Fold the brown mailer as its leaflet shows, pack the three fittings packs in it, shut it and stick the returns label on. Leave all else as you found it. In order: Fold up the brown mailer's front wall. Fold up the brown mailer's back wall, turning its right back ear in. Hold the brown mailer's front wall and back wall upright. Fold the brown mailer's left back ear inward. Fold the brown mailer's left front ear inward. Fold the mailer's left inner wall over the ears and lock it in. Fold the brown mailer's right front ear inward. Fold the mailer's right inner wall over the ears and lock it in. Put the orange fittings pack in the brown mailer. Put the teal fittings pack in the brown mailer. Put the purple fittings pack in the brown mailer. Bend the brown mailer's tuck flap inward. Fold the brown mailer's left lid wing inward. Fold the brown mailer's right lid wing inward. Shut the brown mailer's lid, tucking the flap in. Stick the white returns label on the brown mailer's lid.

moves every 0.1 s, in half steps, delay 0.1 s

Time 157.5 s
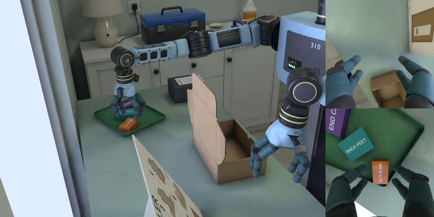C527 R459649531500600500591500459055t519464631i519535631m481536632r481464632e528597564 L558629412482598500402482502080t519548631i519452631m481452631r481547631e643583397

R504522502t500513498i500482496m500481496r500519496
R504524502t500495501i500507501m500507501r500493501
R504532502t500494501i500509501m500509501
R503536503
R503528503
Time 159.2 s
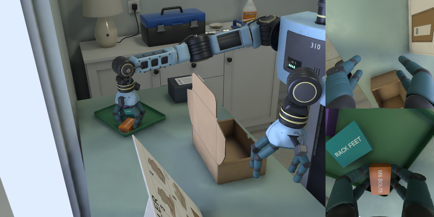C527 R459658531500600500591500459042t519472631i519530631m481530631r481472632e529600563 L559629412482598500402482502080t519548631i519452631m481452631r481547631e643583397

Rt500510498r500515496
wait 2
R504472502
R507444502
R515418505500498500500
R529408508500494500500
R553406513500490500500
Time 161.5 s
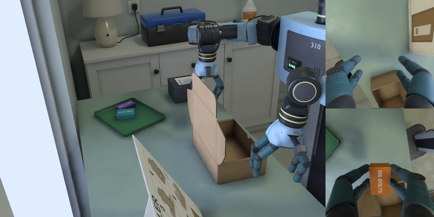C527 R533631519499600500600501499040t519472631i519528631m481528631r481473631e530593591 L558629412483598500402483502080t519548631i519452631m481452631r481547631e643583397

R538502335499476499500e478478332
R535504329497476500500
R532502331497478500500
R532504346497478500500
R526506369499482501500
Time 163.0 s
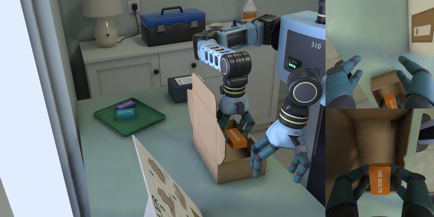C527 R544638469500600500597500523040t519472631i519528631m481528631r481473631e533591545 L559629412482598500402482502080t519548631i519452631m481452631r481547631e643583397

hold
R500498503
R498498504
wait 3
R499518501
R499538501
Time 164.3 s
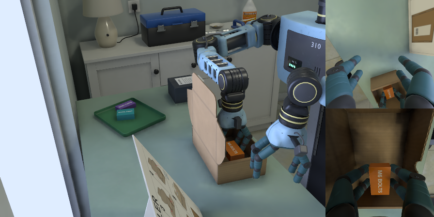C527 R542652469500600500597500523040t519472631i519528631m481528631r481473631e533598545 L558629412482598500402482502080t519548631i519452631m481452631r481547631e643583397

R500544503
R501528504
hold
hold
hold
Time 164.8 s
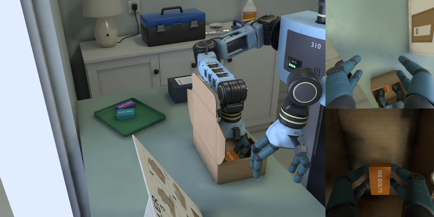C527 R542658469500600500597500523040t519472631i519528631m481528631r481473631e534600545 L559629412482598500402482502080t519548631i519452631m481452631r481547631e643583397

R501498501
hold
Rt500504499i500492498m500492498r500507498
Rt500501500i500501500m500501500r500501500
Rt500498500i500502500m500502500r500498500
Rt500496500i500504500m500504500r500496500
Rt500489500i500509500m500509500r500489500
Rt500481500i500519500m500519500r500480500
Ri500515500m500515500r500484500
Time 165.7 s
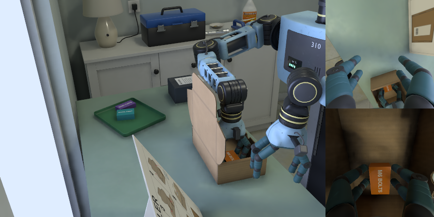C527 R542658469500600500597500523055t519464631i519535631m481535631r481465632e534600545 L559629412482598500402482502080t519548631i519452631m481452631r481547631e643583397

Rt500491500
hold
hold
R503486503
R506460503
R510430505
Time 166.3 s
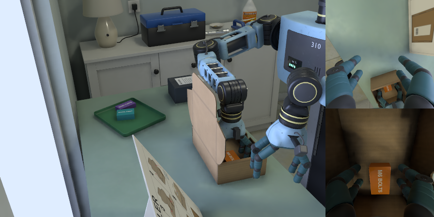C527 R542657469500600500597500523080t519452631i519548631m481548631r481452631e534600545 L559629412482598500402482502080t519548631i519452631m481452631r481547631e643583397

R511404506
R511400515500498500500
R507412526500494500500
R501434548501486501500
R493456575503480500500
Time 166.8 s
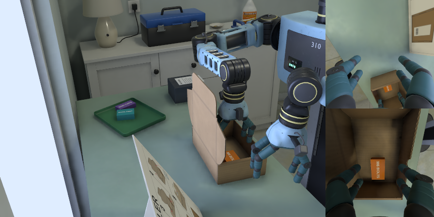C527 R544641470499600499597501524080t519452631i519548631m481548631r481452631e532593546 L559629412482598500402482502080t519548631i519452631m481452631r481547631e643583397

R483470605503470503500
R476480636503462503500
R471484657504456504500
R470484671506452503500
R469484676507450505500
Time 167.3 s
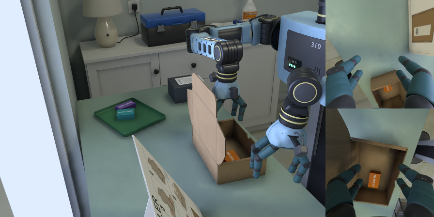C527 R539634494497600500588503547080t519452631i519548631m481548631r481452631e527591572 L558629412482598501402482502080t519548631i519452631m481452631r481547631e643583397

R468486674507450505500
R460488663507452505500
R449490645507454505500
R430494622507454505500
R411498598507456505500
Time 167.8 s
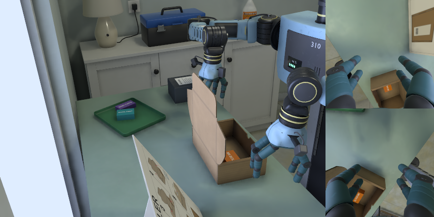C527 R532631524493600501570504571080t519452631i519548631m481548631r481452631e532590599 L559629412482598501402482502080t519548631i519452631m481452631r481547631e643583397

R386500578506454503500
R362504562504454504500
R344508552505452506500
R333510546504450507500
R327510543504450507500
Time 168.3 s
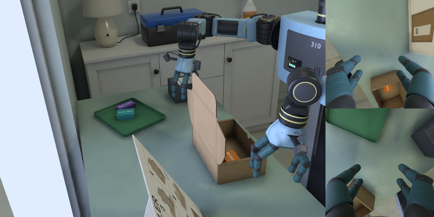C527 R509631539491600501544503590080t519452631i519548631m481548631r481452631e538590610 L558629412482598500402482502080t519548631i519452631m481452631r481547631e643583397

R324510542505450509500
R329508541505450509500
R333508540504450510500
R347510538502456509500
R370514533502462509500
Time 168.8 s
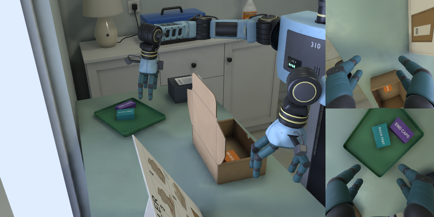C527 R470633547488599499508502600080t519452631i519548631m481548631r481452631e532590598 L558629412482598500402482502080t519548631i519452631m481452631r481547631e643583397

R398524526504470507500
R430538518504480507500
R457554512503488506500
R479568506
R491562502
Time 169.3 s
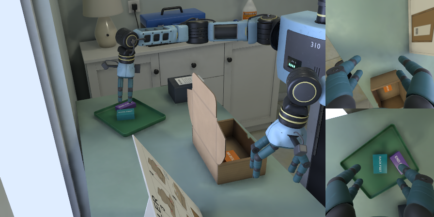C527 R453640551485599498491500600080t519452631i519548631m481548631r481452631e529592588 L558629412482598500402482502080t519548631i519452631m481452631r481547631e643583397

R499542501
R501520501
hold
hold
hold
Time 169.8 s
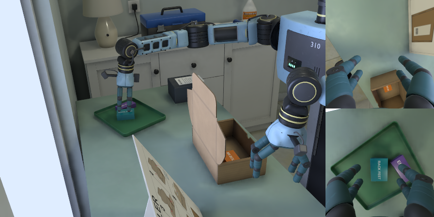C527 R452647551485599498490500600080t519452631i519548631m481548631r481452631e529594588 L558629412482598500402482502080t519548631i519452631m481452631r481547631e643583397

hold
hold
R504498499
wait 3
R507504499t500506500i500495500m500495500r500505500
R510512499t500502500i500497500m500497500r500503500
R514518498500502500500t500511500i500482500m500482500r500517500
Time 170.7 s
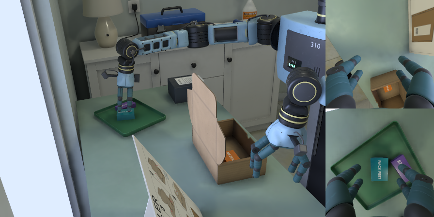C527 R453647551484599498490500600076t519454631i519546631m481546631r481454631e529595588 L558629412483598500402482502080t519548631i519452631m481452631r481547631e643583397

R514524498t500505500i500495500m500495500r500504500
R513526499t500505500i500496500m500496500r500504500
R510530499t500506500i500491499m500491499r500509499
R507536502t500515498i500478496m500477496r500523496
R506542500t500501500i500501500m500501500r500499500
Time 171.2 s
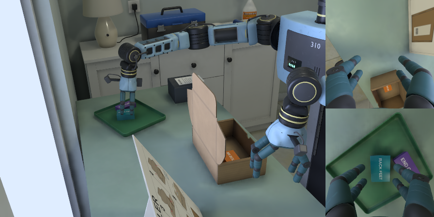C527 R455652551484599499491500600058t519462631i519536631m481537631r481463632e530596590 L558629412482598500402482502080t519548631i519452631m481452631r481547631e643583397

R504534502t500496500
Rm500513501r500489501
Rr500493500
Rm500502500r500498500
Rt500499500
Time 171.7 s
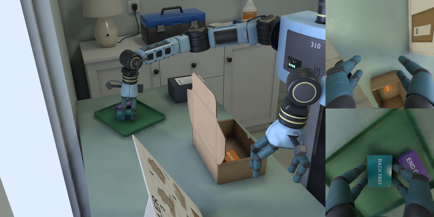C527 R455658551485599499491500600057t519463631i519536631m481538631r481462631e530599589 L558629412483598500402483502080t519548631i519452631m481452631r481547631e643583397

Rr500501500
Rm500499500
Rt500505500i500495500m500495500r500505500
hold
Rt500505500i500495500m500495500r500505500
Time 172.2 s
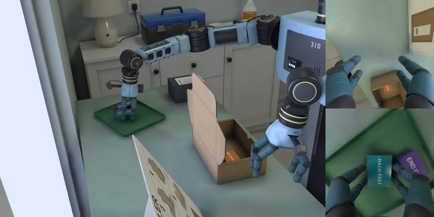C527 R455658551484599499491500600057t519464631i519536631m481537631r481463631e530599590 L558629412482598500402482502080t519548631i519452631m481452631r481547631e643583397

Rt500505500i500495500m500495500r500505500
Rt500505500i500495500m500495500r500505500
Rt500499500i500499500m500495500r500505500
Rt500501499i500497499m500498499r500503499
Rt500506499i500491498m500492499r500508498
Rt500511498i500485497m500487497r500514497
Rt500511498i500483496m500484496r500516496
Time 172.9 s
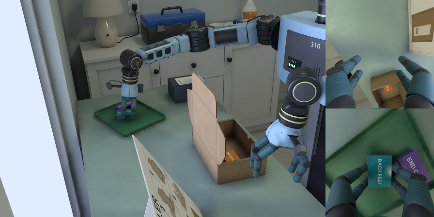C527 R455658551484599499491500600046t519469631i519531631m481531631r481469631e530599590 L558629412483598500402483502080t519548631i519452631m481452631r481547631e643583397

Rm500485497r500515497
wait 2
R501470501
R503444500500502500500
R514420498500506500500
R530412494500512500500
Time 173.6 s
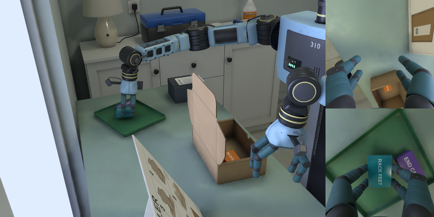C527 R455651551484599499492500600044t519470631i519531631m481530631r481470631e530596591 L558629412483598500402483502080t519548631i519452631m481452631r481547631e643583397

R559410487500522500500
R587412479500532500500e515470549
R617426471500542500500e519476553
R642440465499548499500e522480553
R662460460500554497500
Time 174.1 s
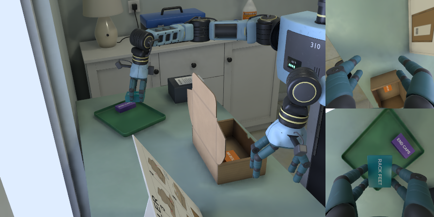C527 R472635546483599502514500599044t519470631i519531631m481530631r481470631e534591601 L558629412483598500402483502080t519548631i519452631m481452631r481547631e643583397

R674476459500556497500
R680486456500556497500
R680490456500556497500
R676490455499556496500
R668492452499556496500
